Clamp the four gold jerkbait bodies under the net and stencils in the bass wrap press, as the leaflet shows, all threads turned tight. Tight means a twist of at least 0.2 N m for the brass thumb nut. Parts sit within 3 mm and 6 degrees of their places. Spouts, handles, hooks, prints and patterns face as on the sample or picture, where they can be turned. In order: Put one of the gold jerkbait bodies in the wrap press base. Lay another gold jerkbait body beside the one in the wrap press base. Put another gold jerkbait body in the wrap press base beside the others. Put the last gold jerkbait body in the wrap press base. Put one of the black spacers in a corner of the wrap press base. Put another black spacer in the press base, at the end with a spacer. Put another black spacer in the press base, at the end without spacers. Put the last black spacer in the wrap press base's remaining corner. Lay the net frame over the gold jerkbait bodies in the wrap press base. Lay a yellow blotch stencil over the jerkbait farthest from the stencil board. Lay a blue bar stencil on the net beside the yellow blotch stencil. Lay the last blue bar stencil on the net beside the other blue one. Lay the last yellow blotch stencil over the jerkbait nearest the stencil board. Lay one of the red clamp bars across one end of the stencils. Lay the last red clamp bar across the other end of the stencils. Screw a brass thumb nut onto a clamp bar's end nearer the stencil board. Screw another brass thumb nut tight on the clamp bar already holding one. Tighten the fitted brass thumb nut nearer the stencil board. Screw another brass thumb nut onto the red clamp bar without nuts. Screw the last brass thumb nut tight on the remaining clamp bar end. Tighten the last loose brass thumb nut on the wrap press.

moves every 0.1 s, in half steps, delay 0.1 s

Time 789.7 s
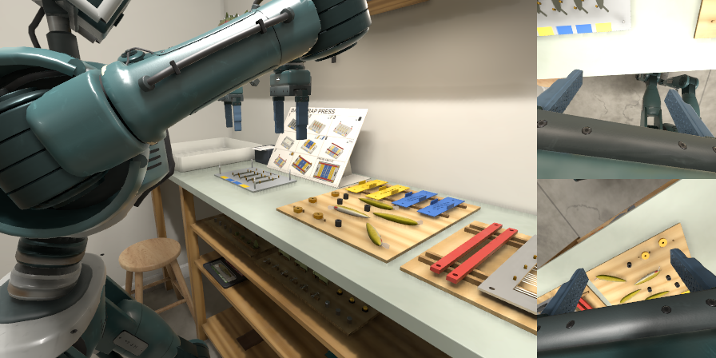C516 R507522410500600499467501594110e512478335 L470524484501600500533500406110e395475493

hold
B500501502
B501504507
B502508513
B504512520
B505516527
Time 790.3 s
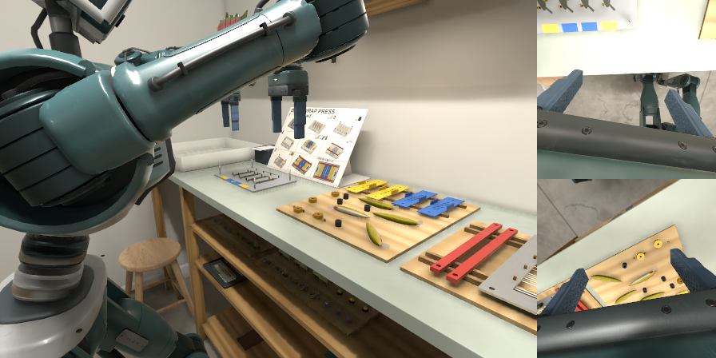C516 R506522414500600499465501594110e513478339 L466524487501600501536500407110e392475495

B505520534
B506524539
B507527545
B508530549
B508532554
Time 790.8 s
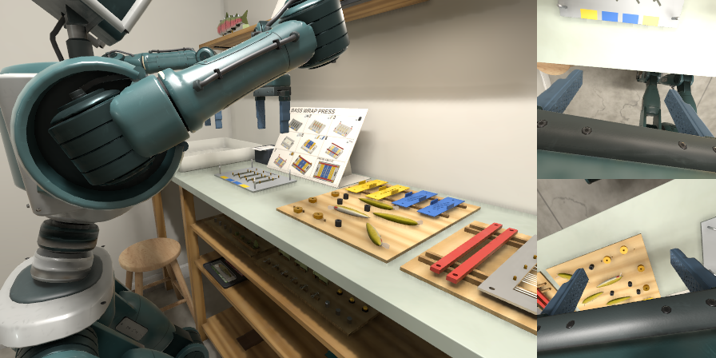C516 R497522440500600499452501588110e514478364 L447524506501600501549500413110e375475502

B508534557
B508536561
B509538563
B509539565
B509540565
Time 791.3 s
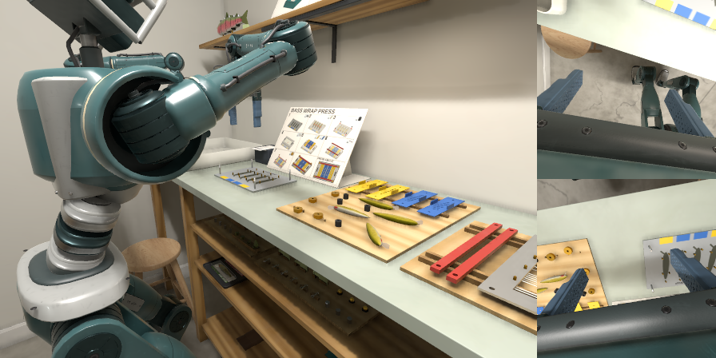C516 R476522476500600499434501575110e510478404 L412524530501600501567500425110e343476510

B509540566
B509539565
B509538564
B509537562
B509535560
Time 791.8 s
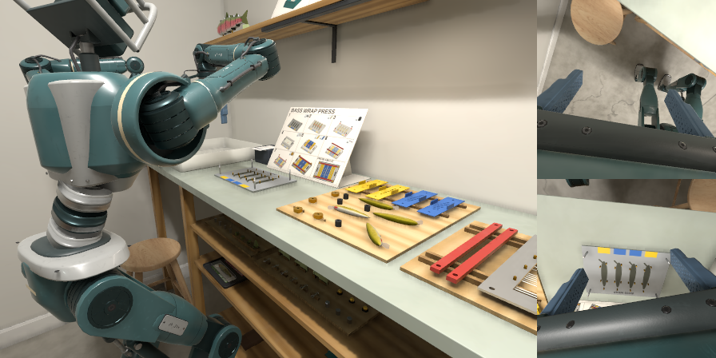C516 R444522509500600499417501556110e494478448 L369524546500600501583500444110e307476510

B508534556
B507531552
B507529548
B507525543
B506522537
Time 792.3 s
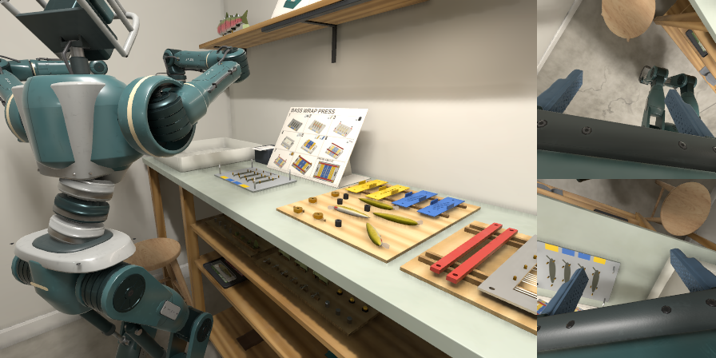C516 R412522529501600499408501539110e473478480 L332524551500600501592500461110e277476503

B505518531
B504515525
B503511518
B502507511
hold
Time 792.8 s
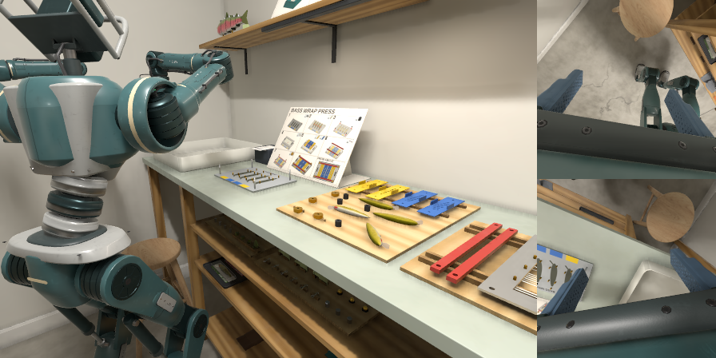C516 R396522537501600499405501530110e459478496 L314524551500600501595500470110e262476497

hold
hold
R514504497500504500460
R532512492500510500460
R562522485500520500460
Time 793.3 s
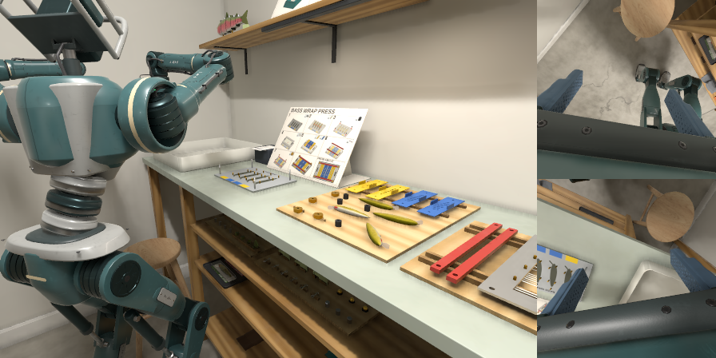C516 R397522537501600499405501532110e459478496 L313524551500600501596500470110e261475496

R588530478500528500500
R607534474500532500460
R615538472500534500460e593520441
R617540469500534500460e587522435
R616538467500532500460e584526428
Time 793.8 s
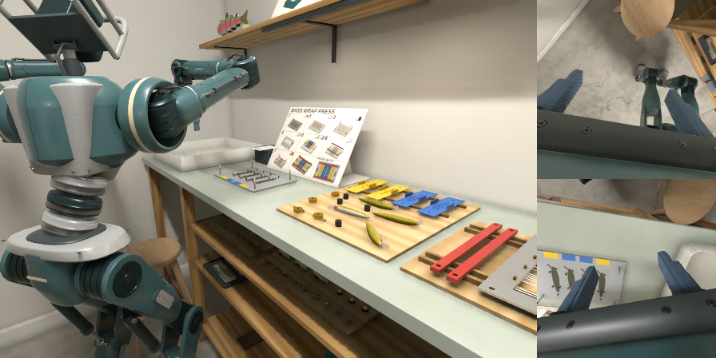C516 R423531530500600500417500556075e480482486 L313524551500600501596500471110e261476496

R616536467497532499500e576528422
R617538464497532499500e566530421
R615536461500534500500e562532412
R613534457500534500500e556532406
R613534453499534498500e545532407
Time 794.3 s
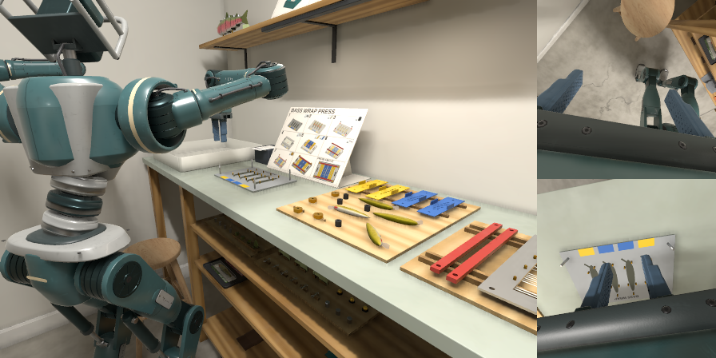C516 R454541521500600500438500579039e500490464 L313524551500600501596500471110e261476496

R611534449499536498500e537532405
R609532446499538498500
R607530442500538500500
R606530436500538500500
R604528432499540498500
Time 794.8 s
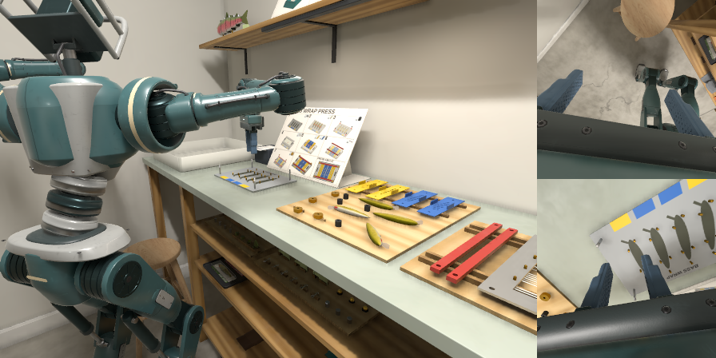C516 R483550506500600500468500595039e509500438 L313524551500600501596500470110e261476496

R600524428499542498500
R597522423499542498500
R593520416500542500500
R588520410500544500500
R583516405499544498500
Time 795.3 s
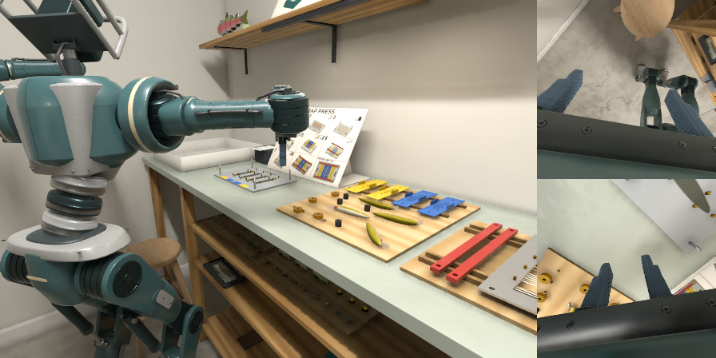C516 R510556485499600500507500600039e508509413 L313524551500600501596500471110e261475496

R577512402499542498500e469536426
R575512398498540501500
R573512399500538500500
R574512397499532498500
R572512398499530498500
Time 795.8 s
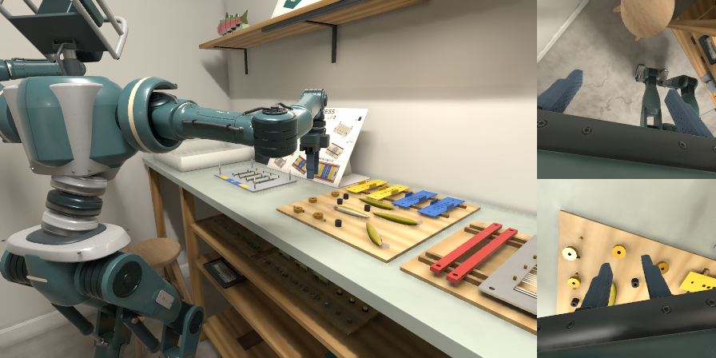C516 R530559459500600500543500590039e500517393 L314524551500600501596500470110e261476496

R571520400497530499500e475516466
R566528408498532501500e480516475
R551534427500534500500e486508483
R536536449499534498500e489506488
R520532473499524498500
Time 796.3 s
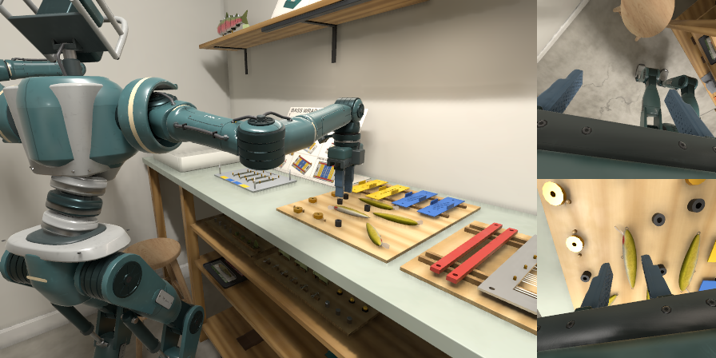C516 R547566435499600500567501574039e493521383 L314524551500600501596500470110e261476496

R509524491499514498500
R502514499
R498504501500502500500
R498500501
hold
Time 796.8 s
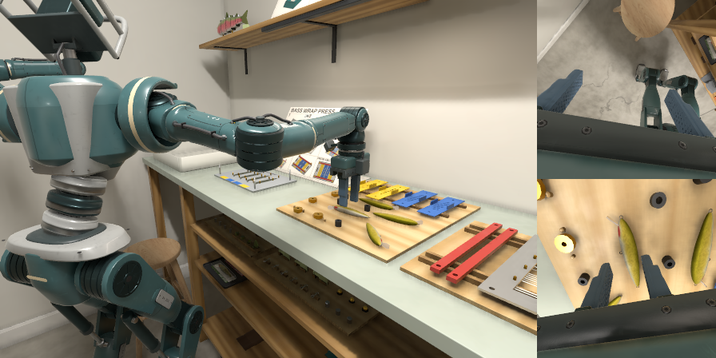C516 R548570433499600499574501567039e493521383 L313524551500600501596500470110e261475496

hold
hold
R499500503
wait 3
R502508504
R503518505
R506526506
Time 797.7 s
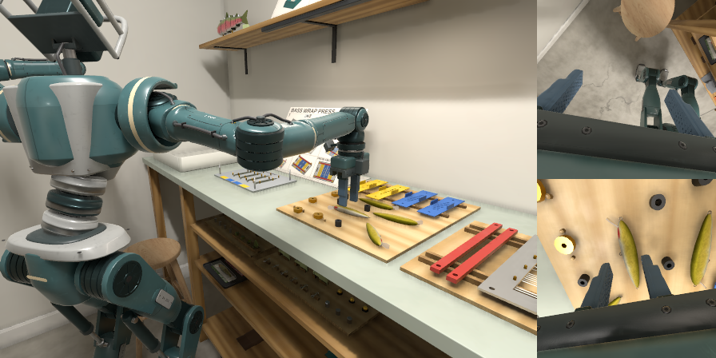C516 R548571434499600499574501567039e493521383 L313524551500600501596500470110e261475496

R505528504502500499500
R502524504
R500518500
R500510500
hold
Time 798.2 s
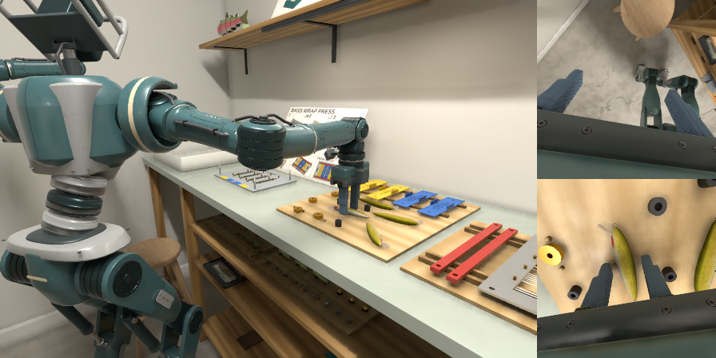C516 R549577435500600500574500567039e493521384 L313524551500600501596500470110e261475496

R500500500
R500500500500500500478
hold
hold
hold
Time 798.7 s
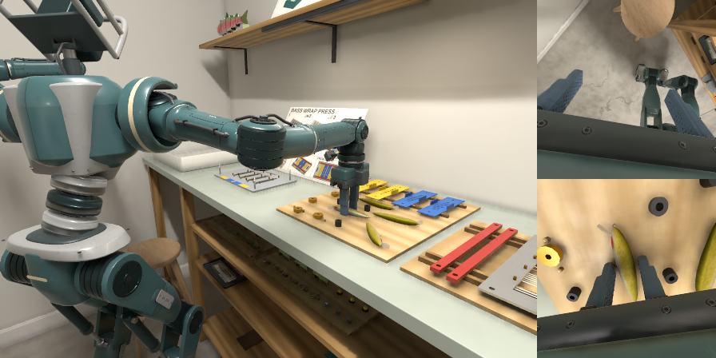C516 R549578435500600500574500567027e493521384 L313524551500600501596500470110e261475496

hold
hold
R500500500500500500496
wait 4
R500484500e501506502
R499466503500498500500
R488444516500486500500
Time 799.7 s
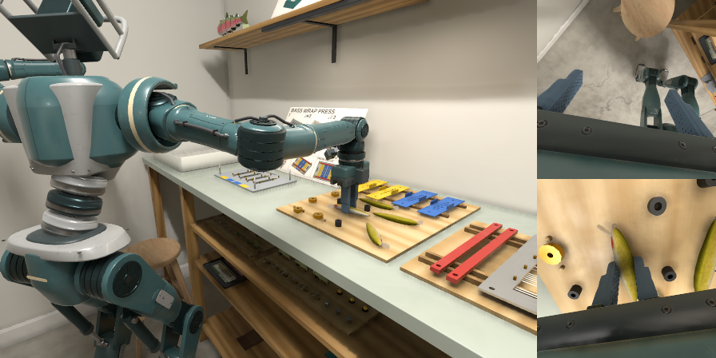C516 R549575435500600500574500567021e493521384 L313524551500600501596500471110e261475496

R476432536500472500500
R456446565500466500500e514494517
R438470588498466501500e518496524
R431488599498468501500e526488536
R430496602500468500500e527480538
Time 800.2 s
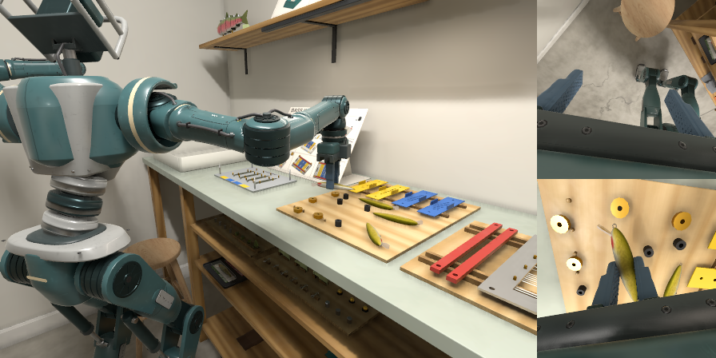C516 R538563450500600499555500584021e496520387 L313524551500600501596500470110e261475496

R429500600501468502500e529480546
R430500602501468502500e531480558
R430500602501468502500
R428500602503468501500
R427500601500468500500
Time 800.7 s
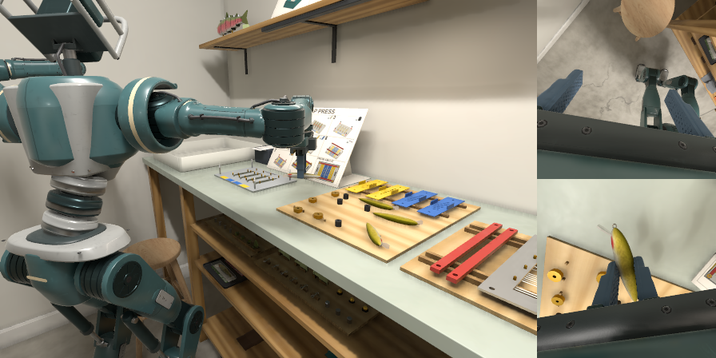C516 R519563477500600499527501596021e504514401 L314524551500600501596500470110e261475496

R429500600500468500500
R429500600501468502500
R430500602503468501500
R430498602503468501500
R429498600500468500500e494470608
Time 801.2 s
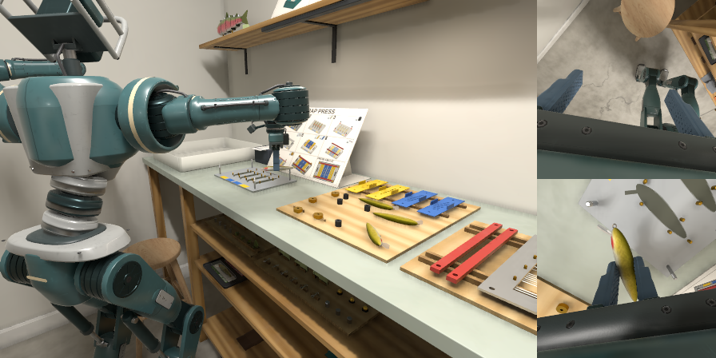C516 R500563504500600499498501600021e510506426 L313524551500600501596500470110e261475496

R431498599500468500500e485468611
R432498601502468499500
R430500602501468502500
R429502600500468500500
R431510596502468499500
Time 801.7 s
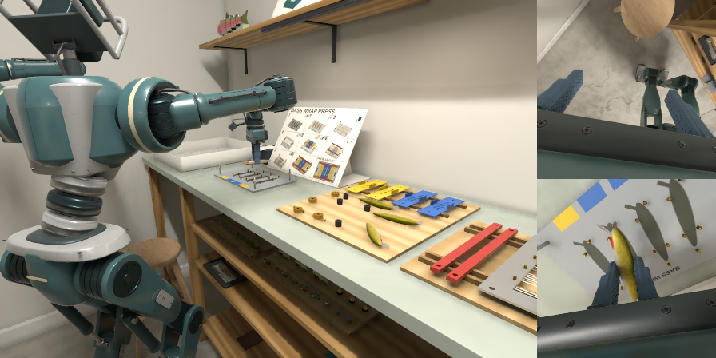C516 R481563531499600499468501595021e505499457 L313524551500600501596500470110e261475496

R437520589502468499500
R455534568500470500500
R471544543500472500500
R488540520503482501500
R497528506503490501500
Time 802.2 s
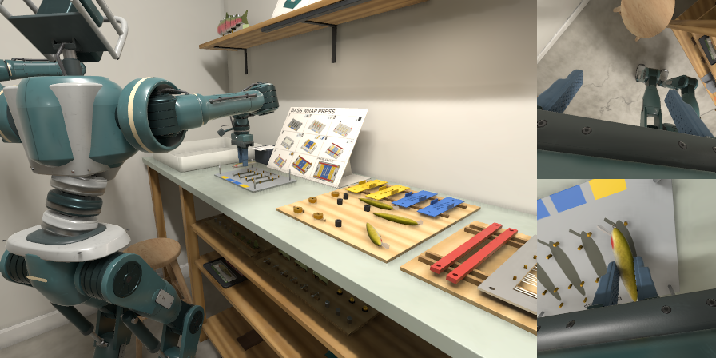C516 R468571549500600499444501583021e494503478 L313524551500600501596500470110e261475496

R500514500
hold
hold
R502500499
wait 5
R499502498
R496506497499500498500
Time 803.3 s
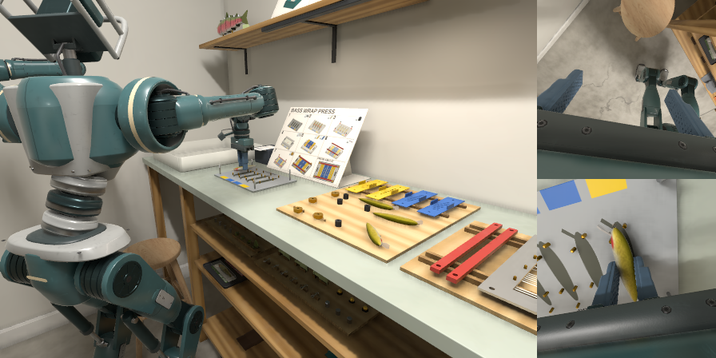C516 R468574549500600500442500581021e493505479 L313524551500600501596500471110e261475496

R496510500
R498510501
R500510500
R500510500
R500510500
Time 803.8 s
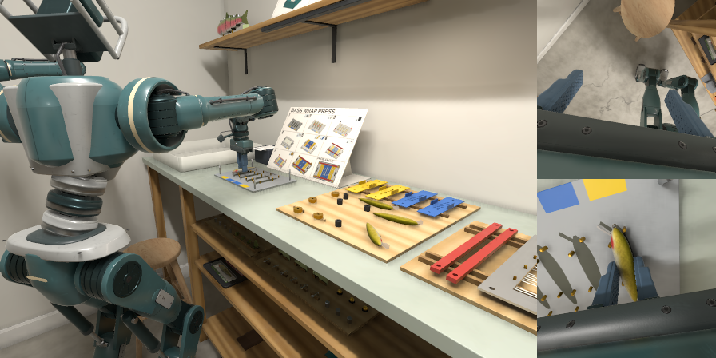C516 R467576549500600499442501581021e493505480 L313524551500600501596500471110e261475496

R500510500
R500508500
hold
hold
R500502500498500501510
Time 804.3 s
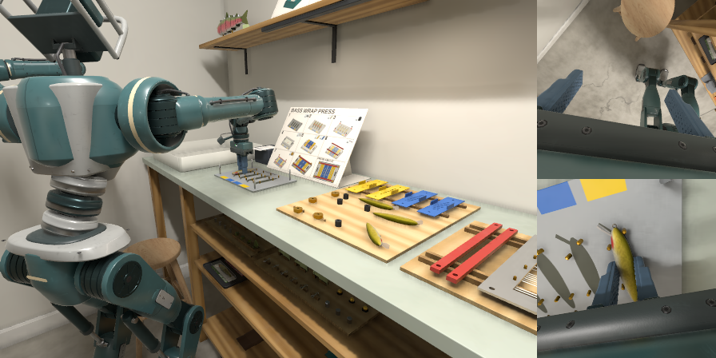C516 R467578549500600499442501581021e493506480 L313524551500600501596500470110e261475496

R500502500498500501509
hold
hold
R500492500
R500476500
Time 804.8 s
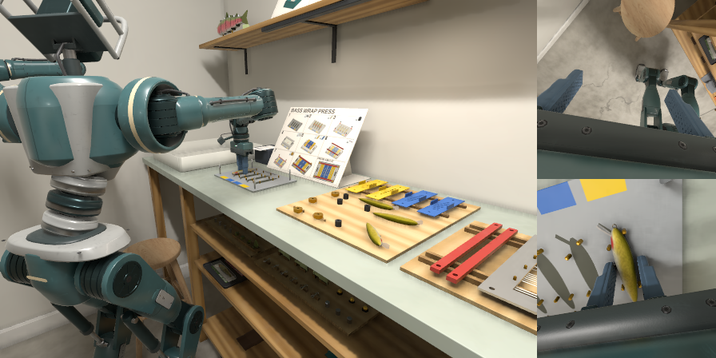C516 R467578549500600498442501581030e493507480 L313524551500600501596500470110e261475496

R510456490502508499500
R529442473502524499500e524466464
R550448450500534500506e537466442
R573468429498534501500
R586488415498532501500
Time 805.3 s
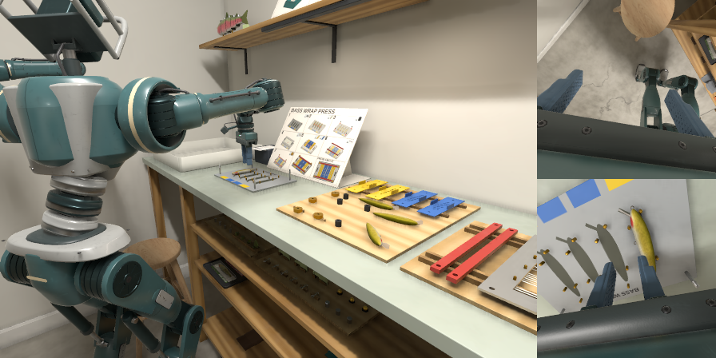C516 R475567541500600499457501590035e497500473 L313524551500600501596500471110e261476496

R590498410500534500500
R590500410500534500500
R588500411500534500500
R588500411500534500500
R590500410500536500500
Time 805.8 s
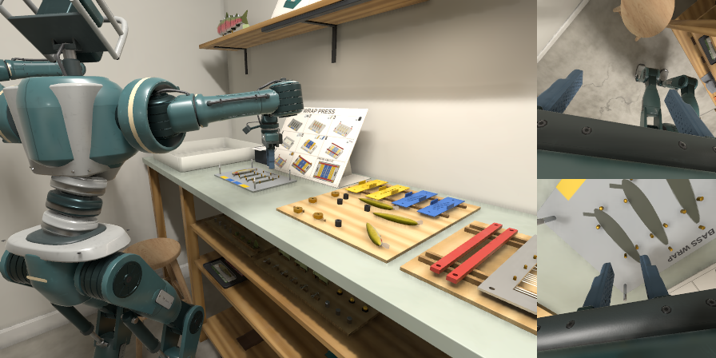C516 R499566517500600500487500599036e509502446 L313524551500600501596500471110e261476496

R591502412497536499500
R591502412497534499500
R589500413499534498500
R588500411500536500500
R588500411500536500500
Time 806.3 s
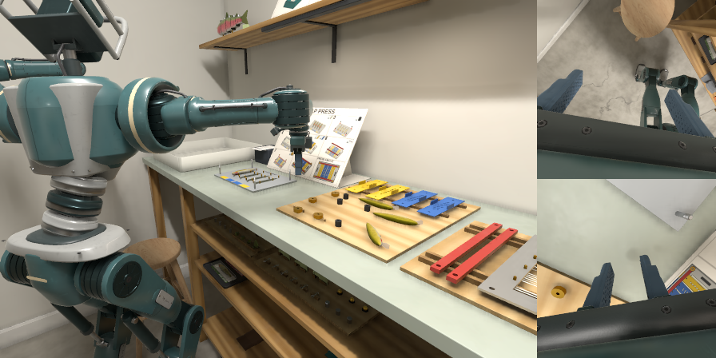C516 R523566494500600499520501598036e510507422 L313524551500600501596500471110e261476496

R590502410500534500500
R590500410499534498500
R590500410497534499500
R588500411500534500500
R589502413500536500500
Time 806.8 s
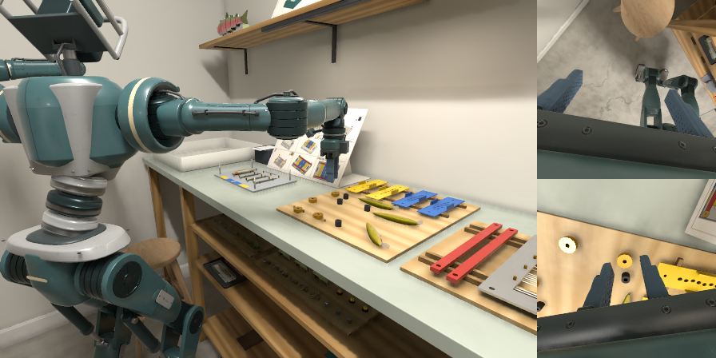C516 R548566470499600499550501587036e507511408 L313524551500600501596500471110e261476496

R589502413499534498500
R588504414499530498500
R577512424499528498500
R562522442499528498500
R539526463499524498500
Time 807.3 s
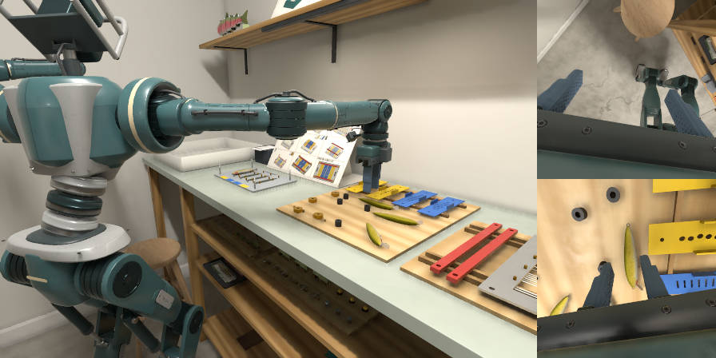C516 R570568448499600500573501568036e507511406 L313524551500600501596500470110e261476496

R520524482499516498500
R507516496499510498500
R500508500
hold
R500500500
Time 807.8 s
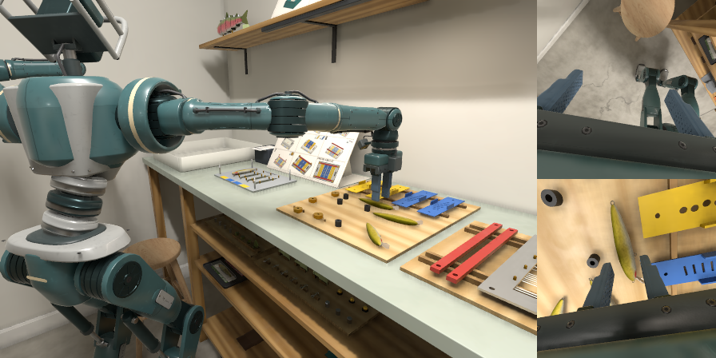C516 R573572444500600499581501559036e507511409 L313524551500600501596500470110e261476496

hold
R501508502
R501520502503498501500
R500526500
R500526500500500500500
R500518500
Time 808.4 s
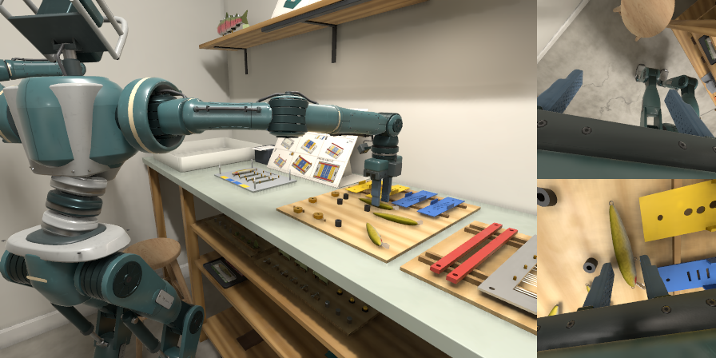C516 R574576444499600500580500560036e507511410 L313524551500600501596500470110e261476496

hold
R500502500
R500500500500500500482
hold
R500500500
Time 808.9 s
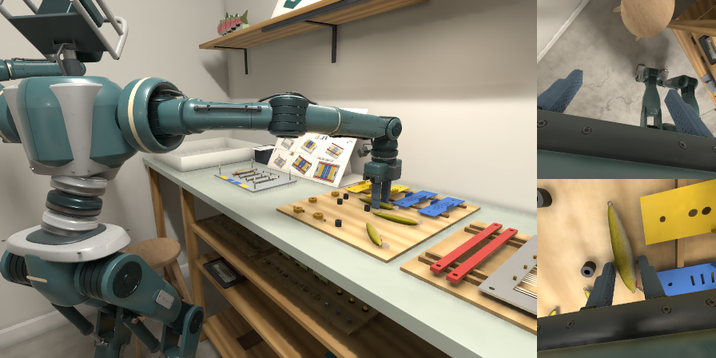C516 R574578445499600500580501560027e508511410 L313524551500600501596500470110e261476496

hold
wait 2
R500484500500500500495
R497464504500504500500
R482442517500518500500
R462432534500534500500
